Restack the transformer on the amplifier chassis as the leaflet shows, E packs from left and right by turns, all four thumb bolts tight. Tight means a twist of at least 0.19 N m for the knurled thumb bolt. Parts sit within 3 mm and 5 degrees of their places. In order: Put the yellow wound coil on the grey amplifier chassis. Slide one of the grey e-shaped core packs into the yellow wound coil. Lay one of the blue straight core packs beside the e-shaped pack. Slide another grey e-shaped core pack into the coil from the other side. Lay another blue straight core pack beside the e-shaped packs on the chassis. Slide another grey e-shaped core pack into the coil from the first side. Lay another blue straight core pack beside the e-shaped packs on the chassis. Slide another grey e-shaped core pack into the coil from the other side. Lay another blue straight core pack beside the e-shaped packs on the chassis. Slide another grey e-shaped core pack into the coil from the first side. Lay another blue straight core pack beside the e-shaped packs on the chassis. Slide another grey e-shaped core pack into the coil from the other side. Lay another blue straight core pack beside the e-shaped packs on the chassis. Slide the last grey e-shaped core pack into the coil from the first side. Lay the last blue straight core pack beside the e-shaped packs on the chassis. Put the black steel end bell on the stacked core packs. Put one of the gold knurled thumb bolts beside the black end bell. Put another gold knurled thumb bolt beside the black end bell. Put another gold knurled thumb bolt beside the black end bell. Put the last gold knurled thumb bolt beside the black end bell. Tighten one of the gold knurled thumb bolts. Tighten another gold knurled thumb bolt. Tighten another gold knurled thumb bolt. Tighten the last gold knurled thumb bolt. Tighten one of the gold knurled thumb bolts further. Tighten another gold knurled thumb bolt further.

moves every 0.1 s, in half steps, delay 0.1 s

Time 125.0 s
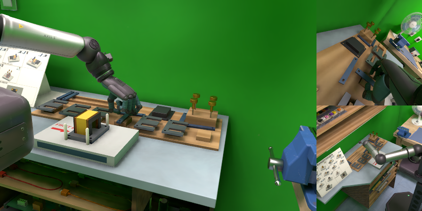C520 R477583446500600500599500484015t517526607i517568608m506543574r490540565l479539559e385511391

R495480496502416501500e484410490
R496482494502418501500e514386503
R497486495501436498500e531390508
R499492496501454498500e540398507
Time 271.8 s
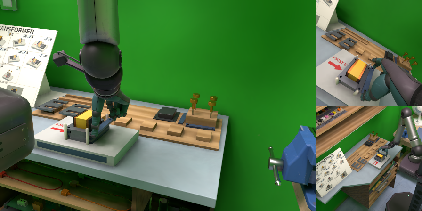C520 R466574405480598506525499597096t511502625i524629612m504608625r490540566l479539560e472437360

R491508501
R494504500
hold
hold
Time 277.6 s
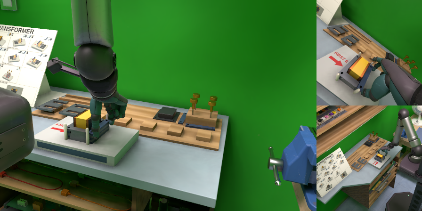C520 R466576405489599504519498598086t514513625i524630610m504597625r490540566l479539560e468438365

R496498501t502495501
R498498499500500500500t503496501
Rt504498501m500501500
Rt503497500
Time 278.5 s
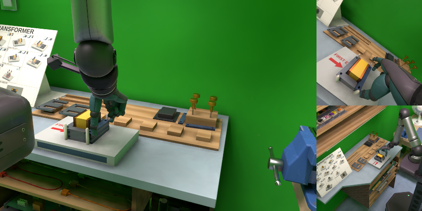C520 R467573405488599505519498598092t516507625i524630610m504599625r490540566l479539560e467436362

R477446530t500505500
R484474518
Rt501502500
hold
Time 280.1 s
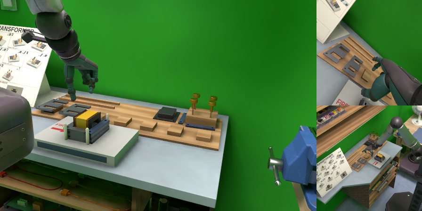C520 R442564441504600498526501596086t515513625i524630610m504598625r490540566l479539560e419436373

R440558571
R466566539500502494500
R486560516
R497538503
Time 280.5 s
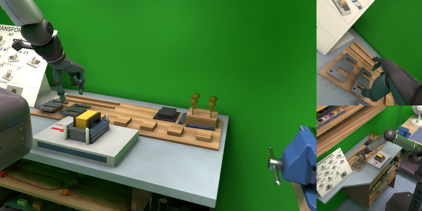C520 R430573455511599495529501596086t515513625i524630610m504598625r490540566l479539560e398451380

hold
R501504498
hold
hold
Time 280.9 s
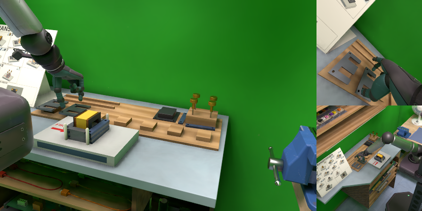C520 R429578456512599496529501596086t515513625i524630610m504598625r490540566l479539560e396456382

Rt500506500i499497502m500504500
Rt500491500i498494505m500512499
Rt501488500
Ri499495504m500510499
Rt501491500i499493504m500506499
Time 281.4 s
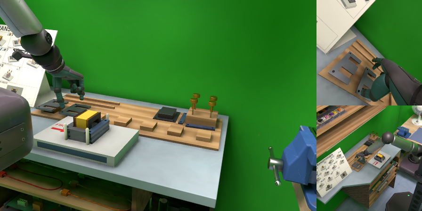C520 R429578456512599496529501596093t515508625i523625614m504607625r490540566l479539560e396456382

Rt500493500i499491505
Rt499494500i500492504
Ri500498501
hold
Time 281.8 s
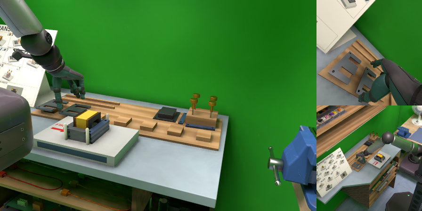C520 R429578456512599496529501596096t515498625i522613621m504613624r490540566l479539560e396456382

hold
R501514496
R501528496
R501536496
R501530498500500500500
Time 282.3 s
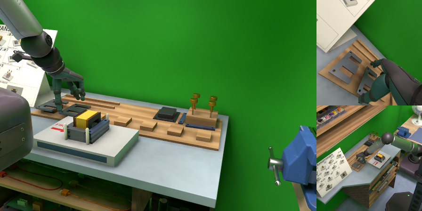C520 R429580456512599496529501596096t515496625i522612621m504613624r490540566l479539560e396457383

R501518498
hold
hold
R501500496
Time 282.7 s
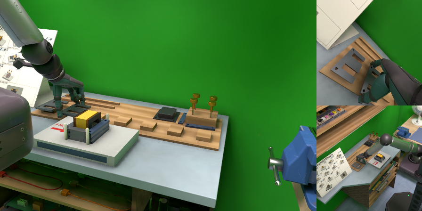C520 R429584456512599496529501596096t515496625i522613621m504613624r490540566l479539560e395460385

hold
Rt500507500i499493503m500491501
Rt500514500i500495502m500487502
Ri500495502m500487502
Rt500519499m500487501
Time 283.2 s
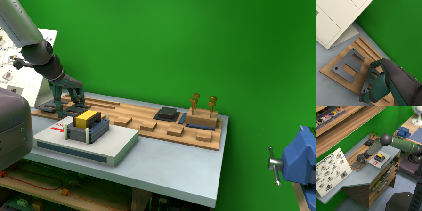C520 R429585456512599496529501596094t515500624i521610623m504607625r490540566l479539560e395461385

Rt500525498i501498501m500487501
R501498498t500530498
Rt499529498
Rt499524499i500495502m501484502
Rt499518501
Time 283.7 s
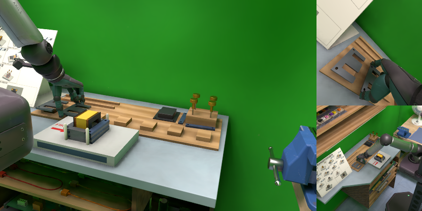C520 R429585456512599496529501596092t515504624i522613621m503609624r490540566l479539560e395461385

hold
hold
Rt501508499
Rt500509499
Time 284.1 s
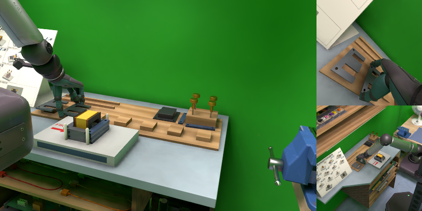C520 R429585456512599496529501596092t514503625i522611622m504608625r490540566l479539560e395461385

Rt498510499i500497501
Rt496513500i499492503m500493500
Rt495522499i500491503m500486501
Rt494522499i500487504
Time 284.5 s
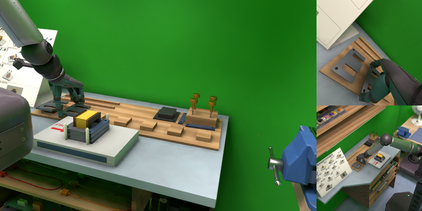C520 R429584456512599496529501596092t514501624i522610623m504607625r490540566l479539560e395461385

hold
Rt500522499
Rt506523500i499491503
Rt510523500m499487501
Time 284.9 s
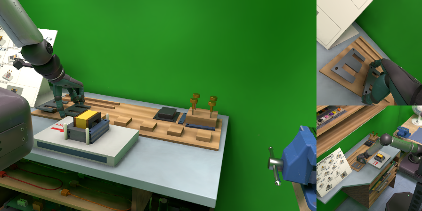C520 R429585456512599496529501596091t507500623i522607624m504606625r490540566l479539560e395461385

hold
hold
hold
hold
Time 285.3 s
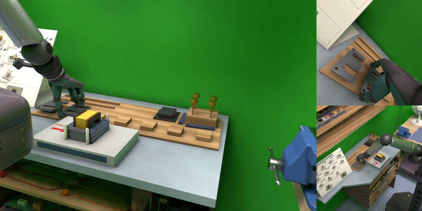C520 R429584456512599496529501596092t517501624i521609623m503606625r490540566l479539560e395460385

R501480496
R504454495500502500500
R510418491500514500500
R518396483500528500500
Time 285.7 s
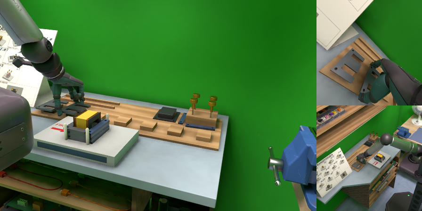C520 R429582456512599496529501596092t517501624i521609623m503606625r490540566l479539560e395458384

R529404470498552499500
R541426459500572500500
R548458451500586500500
R553480450500590500500
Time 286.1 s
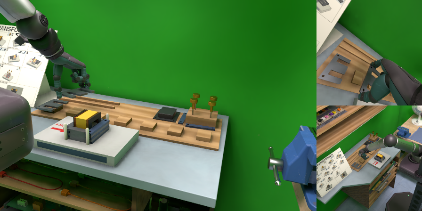C520 R434566451509599492554502584091t518501624i521609623m503606625r490540566l479539560e384455373

R555492449501592498500
R555496449499592497500
R555498449499592497500
R556498447498592499500
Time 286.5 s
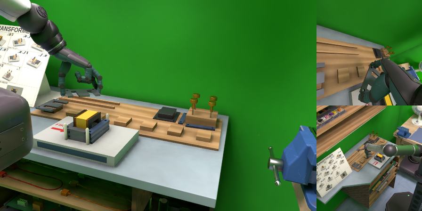C520 R443564442504599489591501542092t517501624i521609623m503606625r490540566l479539560e371468371

R556500445498592499500
R556498445498590499500
R556498447500590500500
R554498446500590500500
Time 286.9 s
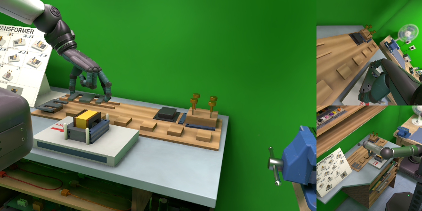C520 R452564433497599488599501487092t518501624i521609623m503606625r490540566l479539560e373477377

R554498446498590499500
R554498446498590499500e564526555
R555498444498590499500e569522553
R555498444500590500500e574518550
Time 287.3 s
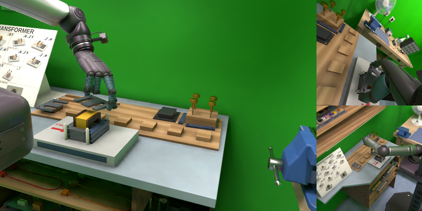C520 R461564424492599491577501436091t517501624i521609623m503606625r490540566l479539560e383481387

R553498444500590500500
R552496446500590500500
R553498444499590502500
R552500446499590502500
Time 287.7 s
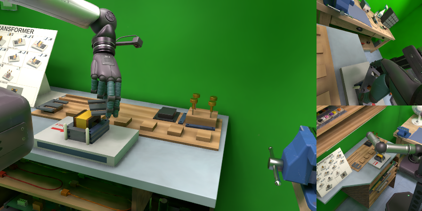C520 R471564415489599497530501405091t517501624i521609623m503606625r490540566l479539560e396484395

R548512451499582502500e585510529
R539526458500568500500e572522524
R527540471500544500500
R514542484500524500500
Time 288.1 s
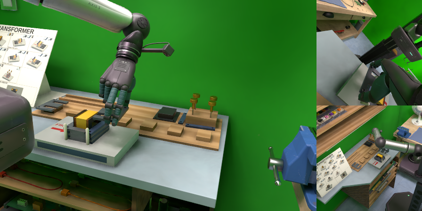C520 R479566407488599503479501402091t518501624i521609623m503606625r490540566l479539560e411485400

R505530491
hold
hold
hold
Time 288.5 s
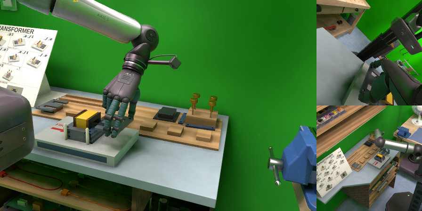C520 R481572405489599504469500405091t517501624i521609623m503606625r490540566l479539560e415488402

R501498498
R498502499500498500500
R496506501500494500500
R493506502
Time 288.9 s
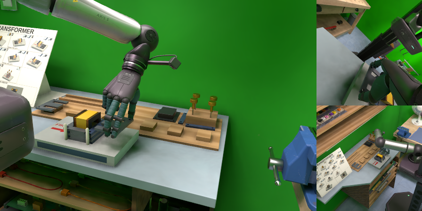C520 R481572405489599504469500405091t518501624i521609623m503606625r490540566l479539560e415488402

R491504501
R491500501
R489500501
R489500503
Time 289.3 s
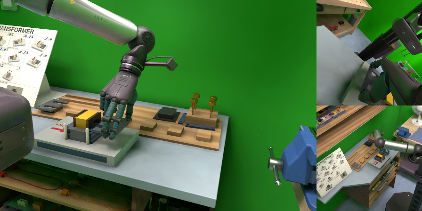C520 R479573405489599504472500404091t517501624i521609623m503606625r490540566l479539560e414489402

R489502503
R489502503
R489504501
R489502501
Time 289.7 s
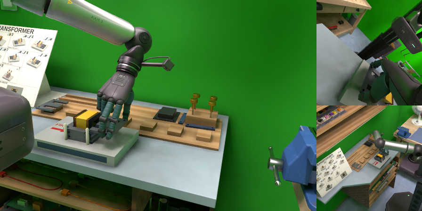C520 R477574406489599504472500404092t518501624i521609623m503606625r490540566l479539560e412489401

R489502501
R487500502
R487500502499500502500
R489498503
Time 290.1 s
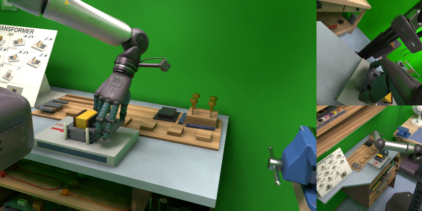C520 R475575407489599504472500404091t518501624i521609623m503606625r490540566l479539560e411489401

R489498503
R489496503501500503500
R487496502
R489498501501500503500e492502497
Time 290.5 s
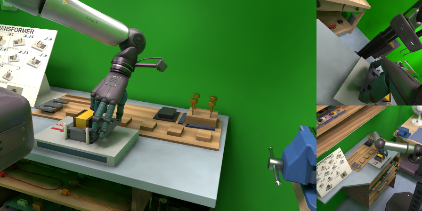C520 R472575408488599503472500404091t517501624i521609623m503606625r490540566l479539560e410488401

R491498501e492508499
Re496508501
hold
hold
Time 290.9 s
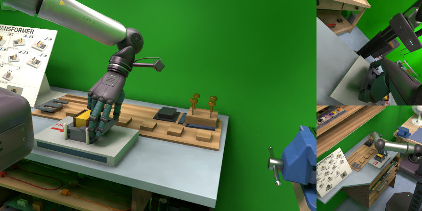C520 R470575408487599504472500404091t517501624i521609623m503606625r490540566l479539560e408489400

hold
R501498498
Rt497500501i501507497m500509499
Rt497492500i501506497m500512497
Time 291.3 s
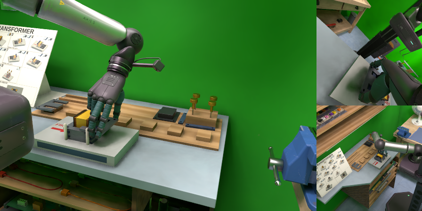C520 R470575408487599504472500404091t517501624i521609623m503606625r490540566l479539560e408489400

Rt497495500i502505497m500513496
R501500496t498492499i501506496m500508497
Rt500494499i501506497m500500501
Rt501497500i500503499m501496502
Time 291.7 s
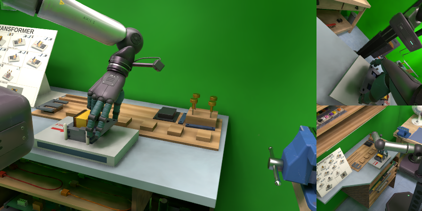C520 R470575409487599504472500404096t514495624i523615620m503619622r490540566l479539560e408489400

Rt501501500
Ri500501500
hold
Rt500501500
hold
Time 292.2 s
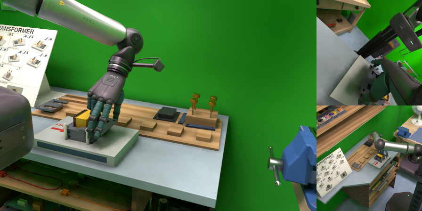C520 R470575408487599504472500404096t515494624i523619618m504615624r490540566l479539560e408489400

hold
R518498491
R534498486500498500500
R541494484501488498500
R535492489503480497500
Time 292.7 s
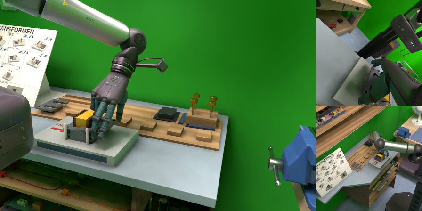C520 R474575407487599504472500404096t515494624i523619618m504615624r490540566l479539560e410489401

R520492492503482499500
R510496495501490498500
R503498497
hold
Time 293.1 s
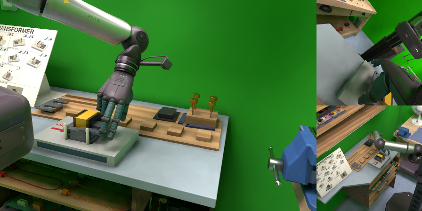C520 R477574406488599503482501402096t515494624i523619618m504615624r490540566l479539560e410489401

hold
Rt500517500m500487502
Rm500485503
Rm500487502
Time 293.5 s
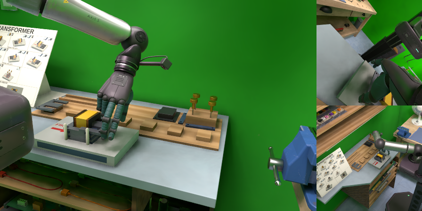C520 R477574406488599503482501402096t515502625i523619618m504609625r490540566l479539560e410489401

Rm500491500
hold
hold
hold
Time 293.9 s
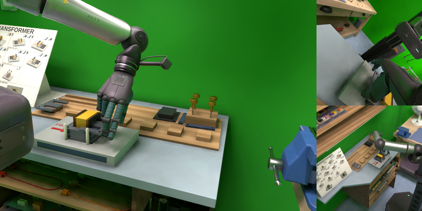C520 R477574406488599503482501402082t515511624i523619618m504596625r490540566l479539560e410489401

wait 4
R496498499
R489500501
R482500502
R482500504499502502500
R479498506t500500501
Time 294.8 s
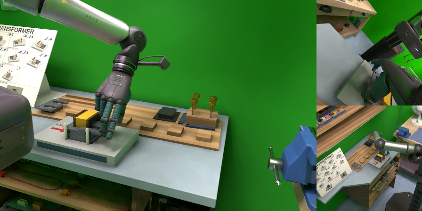C520 R475574407488599503482501402082t515511624i523619618m504596625r490540566l479539560e409489401

R479498506
R479498506497502501500t501502501m500499500
R482500504t501501501
R486500504t500499500
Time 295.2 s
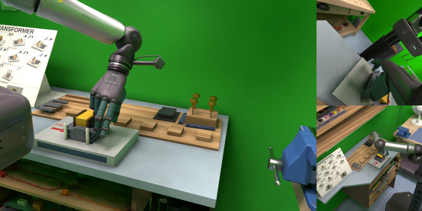C520 R472574408488599502481500402082t515511625i523619618m504596625r490540566l479539560e407488400

R489500501t499496500
R494498500t497494499m499498499
Rt498497499
Rt498500498
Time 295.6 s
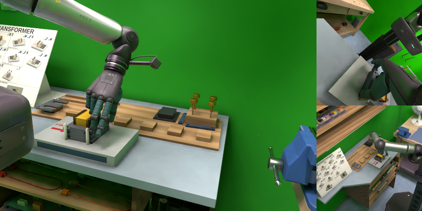C520 R469574409487599502480499402083t515509625i523619618m504596625r490540566l479539560e406488400

Rt499504499m499500500
Rt500506499m499502501
R503498497t501489501i501479507m502500501
R513488498500496500500i501478507
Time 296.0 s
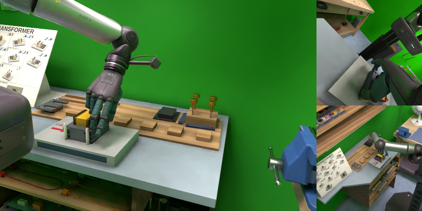C520 R469574409487599502480499402081t514512624i523619618m504596625r490540566l479539560e406488400

R525478502500486500500m503499500e506502502
R534478518501462498500i500492501e494504498
R538488536503436497500e486512497
R544496553503416497500e479514495
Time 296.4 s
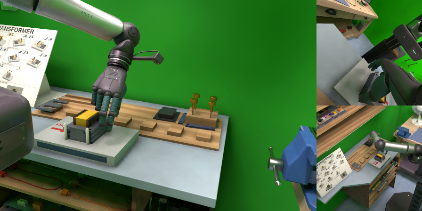C520 R473571411488599500494499400082t515498625i524596625m507595625r490540566l479539560e406488400

R545500560503406497500t500501500m499500500e473516493
R547500562504402495500e471514492
R547498562504400495500e468506489
R549498563504398495500e468500487
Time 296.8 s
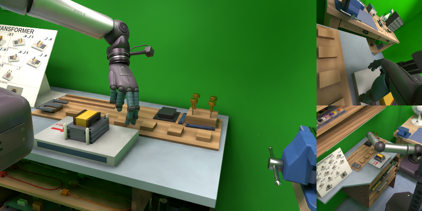C520 R482571421490599496549501413081t515499625i523595625m506595625r490540566l479539560e402490399

R549498563504398495500
R549498563506398496500
R547498560506400496500
R547498560507400498500
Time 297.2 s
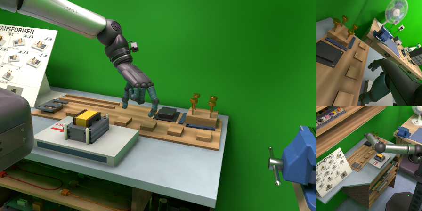C520 R490571433496600494591501459081t515499625i524595625m506595625r490540566l479539560e398488397

R549500561507400498500
R551500561506398500500
R550500559506400500500
R549498556506402502500
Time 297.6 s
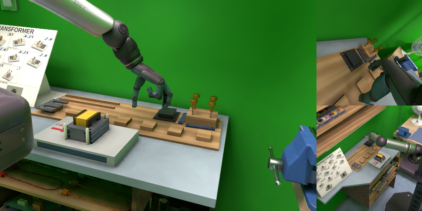C520 R499571445499600495598502520081t515499625i524595625m506595625r490540566l479539560e406477397

R547498556506406502500
R544494557508408503500e725416451
R544492557508410501500e731450434
R543494554508414501500e723486425
